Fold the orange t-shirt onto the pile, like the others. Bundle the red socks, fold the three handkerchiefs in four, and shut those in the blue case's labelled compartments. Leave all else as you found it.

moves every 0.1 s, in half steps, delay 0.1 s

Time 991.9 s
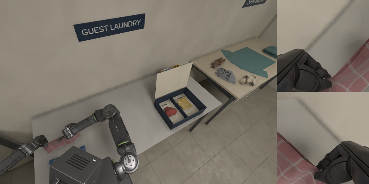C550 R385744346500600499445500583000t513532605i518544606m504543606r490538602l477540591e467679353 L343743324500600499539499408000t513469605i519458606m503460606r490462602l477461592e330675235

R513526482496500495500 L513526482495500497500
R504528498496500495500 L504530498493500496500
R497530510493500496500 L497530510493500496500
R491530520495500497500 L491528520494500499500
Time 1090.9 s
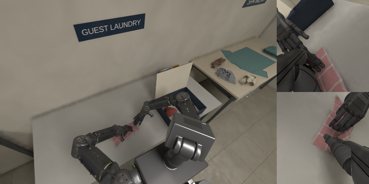C550 R524768387531594516417535456024t547587563i523621581m504627589r485619585l467603571e590679382 L491773357500600500422500437059t513496604i518425606m504426606r489424602l477424591e433683301

R500524496 L504510498
hold
Rm500502497r500502497 L499502497m500499500
Rr500500499
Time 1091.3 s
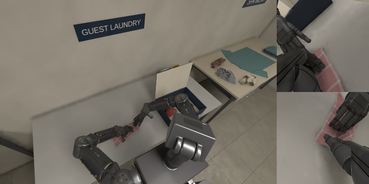C550 R523771386529594516417533456025t547587563i523621581m503628587r485620584l467603571e590681382 L492774357500600501422500437058t512496604i518425606m504426605r489424602l477424591e434684302

Rr500500499
Rm500502497r500500498
R500502500m500502496r499501497 Li500501500
R498502503m500502496r499504492 Lm499499500
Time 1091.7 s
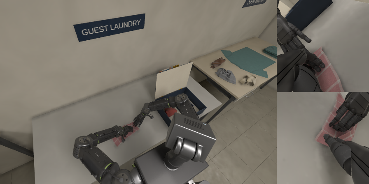C550 R523771386529594516417533456025t547587563i523621581m503629586r486619585l467603571e590681382 L492774357500600501422500437059t513496604i518425606m504425605r489424602l477424591e434684302

R493502508m501502496 Li500501499
R491502511m500502495 Lt500499500
R487502515m500502494r500500501
R486502517m499503494
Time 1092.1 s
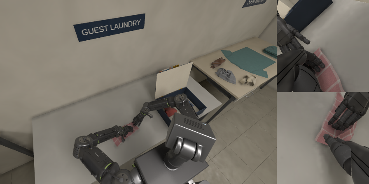C550 R522771388529594516417533456026t547587563i523621581m505631583r485623578l467603571e588681382 L492774357500600500422500437058t513496604i518426605m503425605r489424602l477424591e434684302

R484500516m499502494r500498504
R486500517m499500498 Li500500501
R487498515m499498503r500499501
R486498517m500497506e478498499
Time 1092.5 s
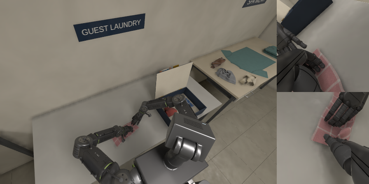C550 R519772392531594516417534456027t547587563i523621581m504632579r485621582l467603571e584683381 L492774357500600500422500437058t513496604i518426605m503425605r489424602l477424591e434684302

R486498517m500497506e479502497 Lm501500500
R486498517e479504497
R486500517m500497504e480508495 Lt499500500
R487500518m499497504
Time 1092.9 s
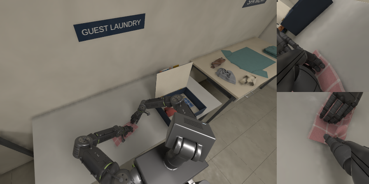C550 R517772395530594516417534456026t547587563i523621581m504630584r485621582l467603571e581683381 L492774357500600500422500437058t513496604i518426606m504425605r489424602l477424591e434684302

R487500515i499499501 Lm500501501
R490500513m498498504
R492500509i499499501
Rm497498503 Lm500501500
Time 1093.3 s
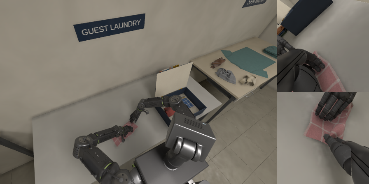C550 R515772397530594516417534455026t547587563i523621581m506629585r485621582l467603571e579684380 L492774358500600501422501437058t513496604i517426606m504425606r489424602l477424591e434684302

R500502500m496498503
Rm496498502
hold
hold
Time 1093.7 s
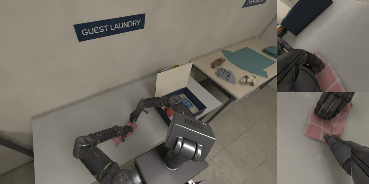C550 R514772398530594516417534455025t547587563i522620581m504629586r485621582l467603571e579684380 L492774358500600501422501437058t513496604i518426606m503425605r489424602l477424591e434684302

hold
R503480502
R505458503 Li500499499
R509436508
R513424510m501501499
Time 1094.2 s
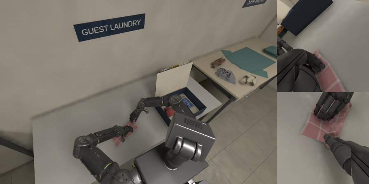C550 R515769398530594516417534456025t547587563i522620581m502628587r485621582l467603571e580683381 L492774358500600501422501437058t513496604i518426605m504425605r489424602l477424591e434684302

R514418512m502501498e526452511
R514418512e522450510
R514424512 Li500501501
R513436510
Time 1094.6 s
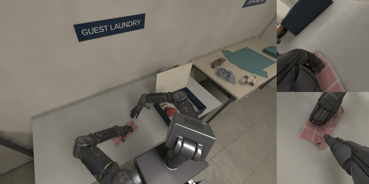C550 R517755400530594517417534456025t547587563i522620582m503628586r485621582l467603571e585674383 L492774358500600501422500437058t513496604i518425605m504425605r489424602l477424591e434683302

R510458506
hold
hold
hold
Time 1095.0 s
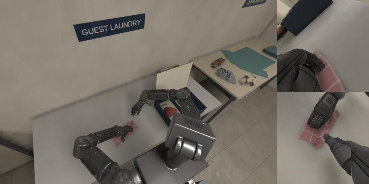C550 R519747402530594516417535456025t547587563i522620582m503628585r485621582l467603571e588670384 L492774358500600501422500437058t512496604i518425606m503425605r489424602l477424591e434684302

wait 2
Rt502499500i500499501 Lt500500501
Rt515484509i499492508m500495505r500499502
Rt518460525i497481517m500483514r501491509l501498503
Rt501436537i496474520m500473516r503482515l504494507 Lm499500500
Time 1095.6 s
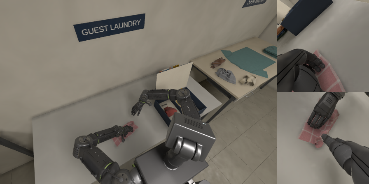C550 R519747402531594516417535456028t555580567i522616586m503626588r485621583l467603571e588670384 L492774358500600500422500437058t513496605i518425606m503426605r489424602l477424591e434683302

Rt465422535i497480514m500470514r504475516l507490511
Rt450435520i498485508m500479508r503478512l508489510 Lt500500499i500500499
Rt462460505m500487503r502485506l505493506
Rt483481497
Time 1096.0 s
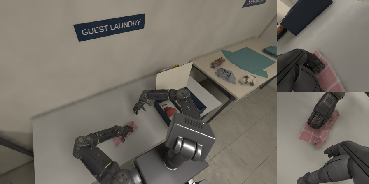C550 R519747402531594516417535456081t521496605i518591604m503593605r489593601l475592583e588670384 L492774358500600500422500437058t513496605i518426605m503426605r489424602l477424591e434683302

Rt491493498l501497502
R499498497499504502500t494507500i500494501m500493500r500494500l502493505 L500496496i500500501m501500500
R496498495498510503500t496514501i500489501m500488500r500488500l502489506 L498488496
R493498492498518508500t498515501i500488501m500487501r500487500 L495476497
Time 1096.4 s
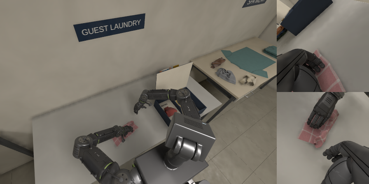C550 R518747402530594516417534457081t513494604i518586605m503587605r490587602l476587586e588670384 L492774357500600500422500437058t513496604i518425605m503425605r489424602l477424591e434683302

R493500489497526510500t500512500i500488500m500487500r500487500 L493468496500502500500
R492500486496532511500t500511500i500488500m500488500r500487500l500493503 L488462493
R492502486495534513500t500512500i500488500m500488500r500487500l500489502 L481460493500504500500e482478483
R488504484496536514500t500512500i500488500m500488500r500488500l500484502 L470458492e478484471
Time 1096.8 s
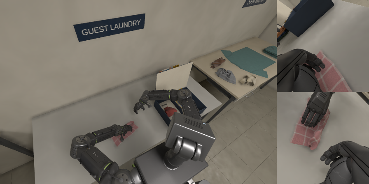C550 R517747400526596508408527472045t513511605i518569605m503569605r490568602l477575592e591670384 L489768357500600500422500438058t513496604i518426606m504425605r489424602l477424591e431679300

R487508483497536512500t500504500i500493500m500490500r500495500 L457458491502506501500
R484510479500536512500t500503500i500495500m500495500r500495500l500496500 L443458490503506502500
R484512479501538510500t500499500i500499500m500499500r500497500l500496500e497494501 L433460489505506503500
R483514478503538511500t501512497i500493499m500498499 L428460488505506503500
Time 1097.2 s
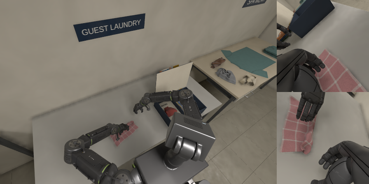C550 R514749397520598502402520494031t513517605i518561605m503560605r490561602l477564592e593670383 L480761356499600502419500441058t513496604i518426606m504425605r489424602l477424591e426675292

R482514480503538511500t500501500i500498500m500498500l500499500 L425460489504506505500
R483514478500536512500t500509498i500495499m500497499l500499500 L424460488502506504500
R484514479500536512500t501519494i500489497m500493498 L424460488502506504500
R484516479500536512500t500498500i500501500m500500501 L427460490503506502500
